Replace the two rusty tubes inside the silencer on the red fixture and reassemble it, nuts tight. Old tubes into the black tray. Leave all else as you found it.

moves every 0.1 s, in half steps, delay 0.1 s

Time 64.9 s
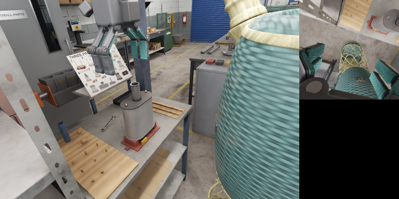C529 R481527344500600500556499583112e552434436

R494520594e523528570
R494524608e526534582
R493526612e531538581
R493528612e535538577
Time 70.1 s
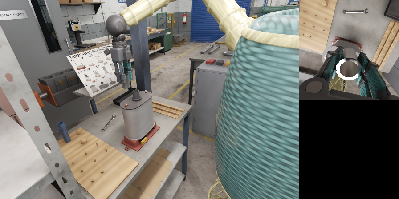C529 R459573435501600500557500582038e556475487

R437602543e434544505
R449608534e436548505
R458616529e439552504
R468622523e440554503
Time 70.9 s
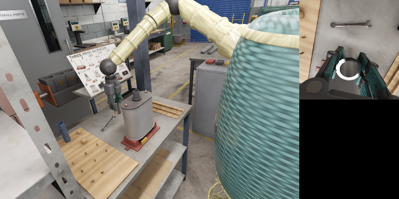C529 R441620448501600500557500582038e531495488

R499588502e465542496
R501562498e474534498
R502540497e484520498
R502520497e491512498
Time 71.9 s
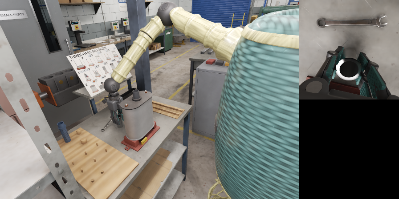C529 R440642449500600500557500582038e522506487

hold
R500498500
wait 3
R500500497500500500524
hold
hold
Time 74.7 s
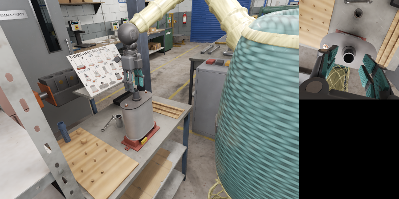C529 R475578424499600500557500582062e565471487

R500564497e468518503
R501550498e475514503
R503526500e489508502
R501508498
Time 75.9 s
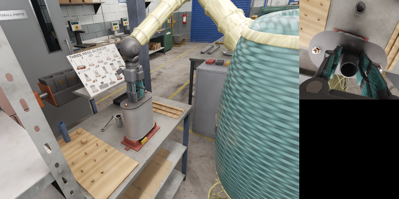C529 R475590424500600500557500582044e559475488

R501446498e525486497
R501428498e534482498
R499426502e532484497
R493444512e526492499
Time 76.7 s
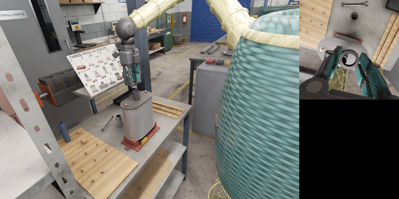C529 R471574435500600500557500582044e568474490

R461562588e486542525
R464576583e480544523
R466586575e476544519
R472596564e468544516
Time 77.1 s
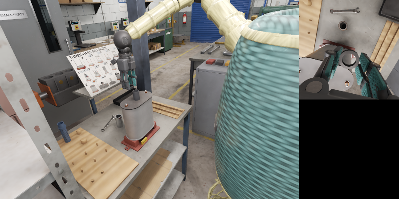C529 R463590453501600500557500582044e564484495

R476602555e464548515
R481608546e462546514
R484614538e457548510
R487616528e454550508
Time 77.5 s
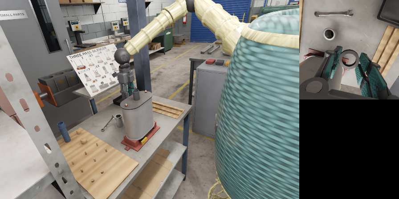C529 R459611463501600500557500582044e557492498

R491618518e454552505
R494616511e453550502
R498608506e454548501
R499588502e463540499
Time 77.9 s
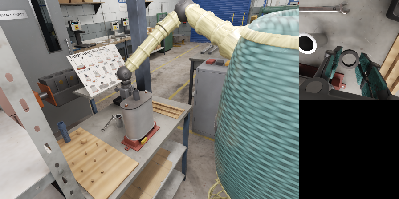C529 R457637468501600500557500582044e546504499

R500566497e471532498
R501542496e481522498
R501524498
R501510498
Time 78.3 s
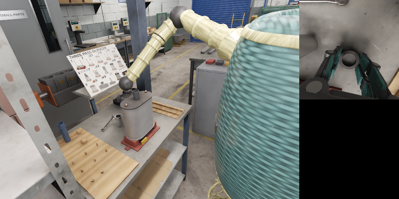C529 R457650468500600500557500582044e539511498

hold
hold
R500502497500500500516
hold
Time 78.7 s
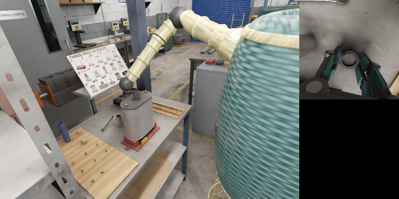C529 R457651468500600500557500582049e539512498

hold
R500498500
R501492498
R501470498500504500500
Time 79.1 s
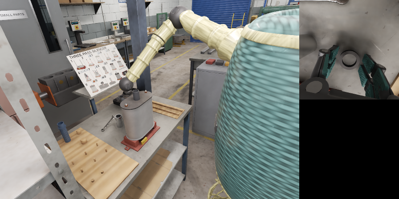C529 R457651468500600500557500582060e539512498

R501444498500508500500e526472502
R502414497500518500500e539458502
R504394495500528500500e544448498
R507382490501534498500e551438496
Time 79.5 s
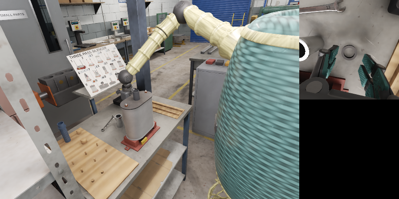C529 R457633467499600500568500573060e547502499

R512378487501540498500e549440492
R518378479498544499500e553438490
R524380475498546499500e555438487
R531384469501546498500e556438482
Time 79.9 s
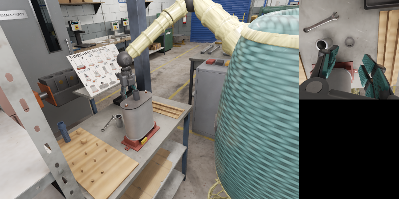C529 R461606464499600500588501548060e560489497

R540390460501546498500e557440481
R549396452500546497500e563440480
R559406445500546497500e562444477
R567422438500542497500e561450476
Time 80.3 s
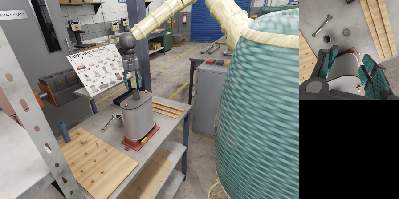C529 R472584454499600501599501515060e574476492

R568438436500534497500e557456478
R559466442500526497500e540468483
R547494455498518499500e523482490
R527520475498510499500e504494495
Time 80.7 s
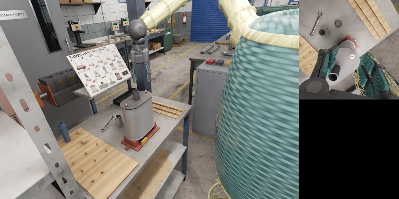C529 R485576441499600501600501494060e584469488

R510530490500506497500e487502500
R502522497e489504502
Re496502502
hold
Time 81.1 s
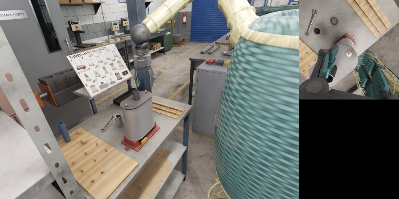C529 R486580440500600501600500491060e582469488

hold
hold
hold
hold
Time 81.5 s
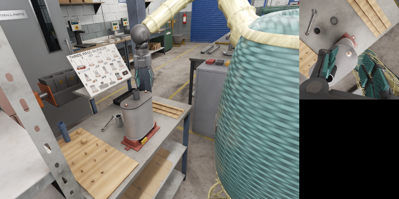C529 R487580440500600500600500491060e582469488

R500522497499500502460
R501544496
R500548497500502500500e475510503
R498540499e478510506
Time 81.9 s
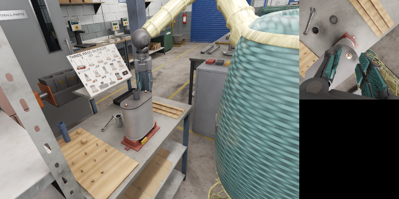C529 R486588440500600500600500491019e578470489

R501522498
R501506498
hold
hold
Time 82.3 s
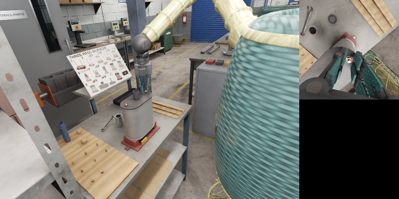C529 R487591440500600500600500491020e576471489

R500500500500494500480
R501500498500482500500
R501498498500446500500e507524518
R498498499500412500500
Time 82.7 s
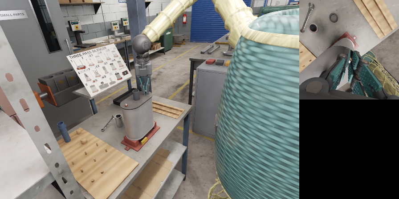C529 R487591440500600500599500511006e577474491

R498498499499398502500e509540527
R498498499499394502500e511544528
R498498499502394501500e509540524
R498498499502396501500
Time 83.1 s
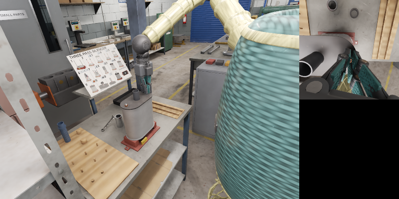C529 R487591440500600500562500578006e579482497

R498498499499398502500e507530518
R500498497499398502500e507530518
R500498497500400500500e506532519
R500498497500400500500
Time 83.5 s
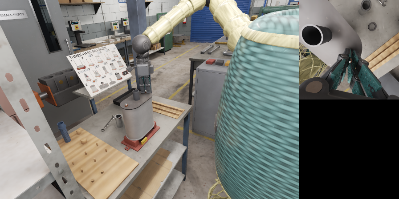C529 R487591440500600500489500599006e580489500

R500498497499398502500
R500498497499398502500e508526513
R501498498500400500500
R501498498500400500500e506526512
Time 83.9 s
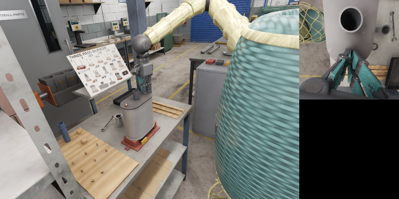C529 R487591440500600500422500563006e580493503

R501498498500398500500
R501498498500398500500
R501498498500400500500e503520510
R501498498500400500500
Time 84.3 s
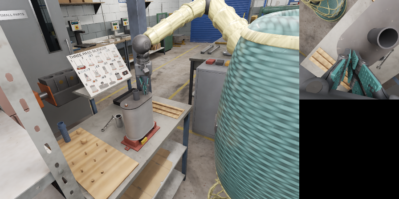C529 R487591440499600501400500491005e581498505

R500498500498398499500
R500498500498398499500e503522510
R500498500500400500500
R500498500500400500500
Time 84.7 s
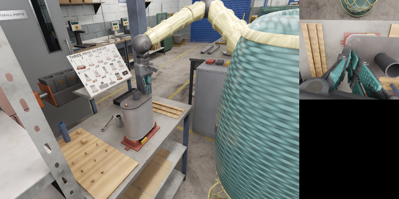C529 R487591440500600500429500430005e581501506

R500498500500400500500
R500498500499398502500e505518506
R500498500499398502500
R500498500499402502500e504516505
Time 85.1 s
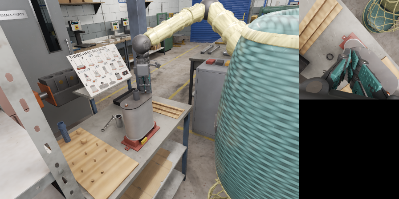C529 R487591440500600500508500400005e582505507

R500498500500434500500
R500498500500474500500
hold
hold
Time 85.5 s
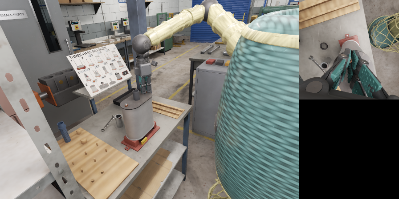C529 R487591440500600500537500407005e582506508

R500500500500500500500
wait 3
R500500500500500500500
hold
hold
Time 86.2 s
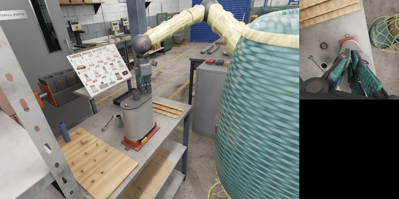C529 R487591440500600500538500408005e581506508

hold
R500498500500508500518
R500498500500522500500
R500498500500554500500
R500498497500584500500e501492498
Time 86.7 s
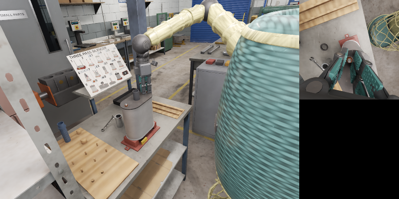C529 R487590440500600500531500405025e582505508

R500500497500598500500
R501500498500602500500
R501498498500602500500e501488496
R501500498500600500500
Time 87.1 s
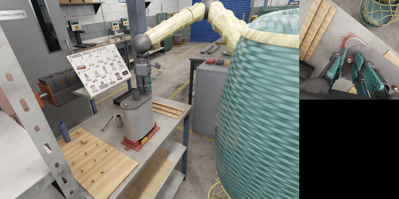C529 R487590440500600500462500408024e582502507

R498500499500600500500
R498498499501602498500e496486495
R500498497501602498500
R500500497500600500500
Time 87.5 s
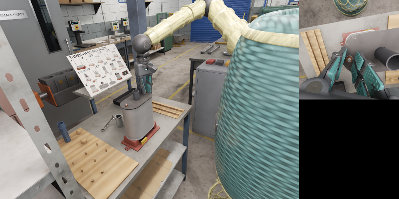C529 R487590440500600500405500470024e581499505

R501500498500600500500e500482493
R501500498500602500500
R498498499500602500500e499482492
R498498499500600500500
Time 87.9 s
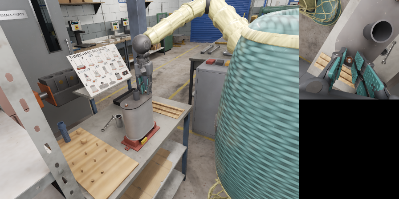C529 R487591440499600500407499537024e581495504

R500500497500600500500e497478490
R500500497500600500500
R501500498498602499500e497474488
R500498500498602499500e497478488
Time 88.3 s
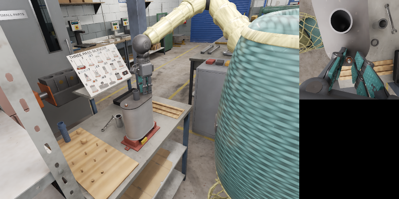C529 R486591440499600500459499591024e580490501

R498498499501600498500e494476488
R498500499501600498500
R498500499500602500500e495472484
R501498498500604500500
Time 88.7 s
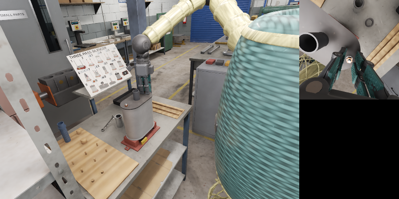C529 R486591440500600500535500594024e579484498

R503500500500606500500e494464478
R498498499500606500500e492464477
R498498499500604500500e492462474
R500500500500604500500
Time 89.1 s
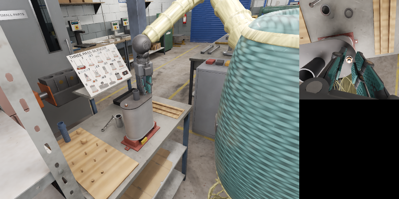C529 R486591440500600500595500530024e577475492

R501500498500606500500e488456466
R500498497500606500500
R498498499500606500500e486452459
R500498500500582500500
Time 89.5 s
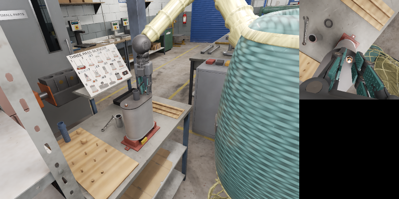C529 R486591440499600500587501452024e574464483

R500500500500538500500
hold
R500500500
hold
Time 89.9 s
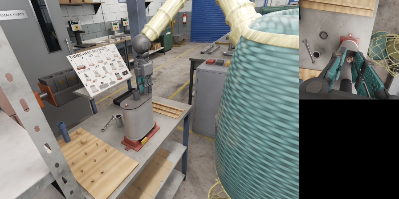C529 R486591440499600500571501430024e573461481

R501498498500496500476
R501500498500490500500
R501500498500466500500e506520519
R498500499500428500500e512540537
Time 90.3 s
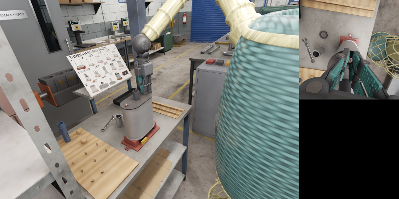C529 R487590440499600500574501432009e574462481

R498500499500402500500e513550542
R498500499500394500500e513552540
R498500499500394500500
R498500499499394502500e510546533
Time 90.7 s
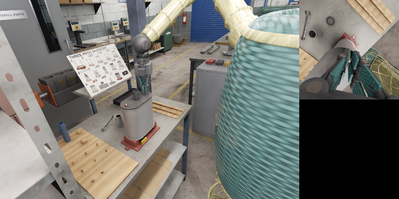C529 R487590440500600500600500492007e576471489

R498500499499394502500e510546533
R498500499500396500500e507542528
R498500499500396500500
R500500497499398502500e507536520
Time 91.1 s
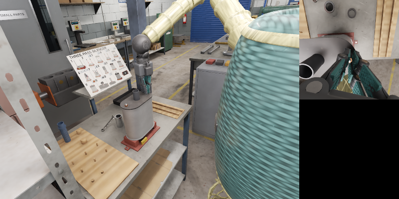C529 R487590440500600500575500566007e578480496

R500500497499398502500e507536520
R500500497499398502500e507534518
R500500497499398502500
R500500497500400500500e504530515
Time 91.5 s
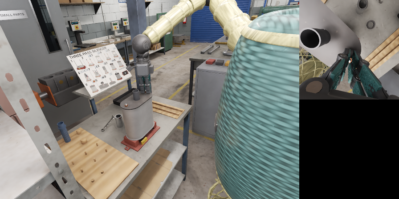C529 R487590440500600500497500600007e580488500

R500500497500400500500
R500500497500398500500e503526512
R500500497500398500500
R500500497500400500500
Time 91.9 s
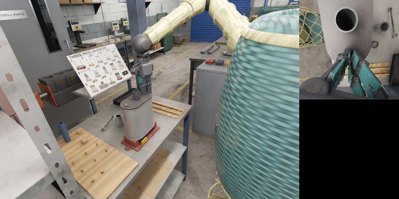C529 R487590440500600501427499569007e580494503

R500500497499400502500e504524511
R500500497499398502500
R501500498500398500500e503524510
R500500497500400500500
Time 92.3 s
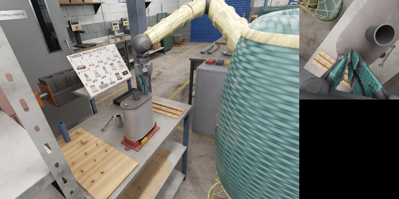C529 R487590440500600500400500498007e581498505

R500500497499400502500
R500500497499398502500e504520508
R501500498500398500500
R501500498500398500500
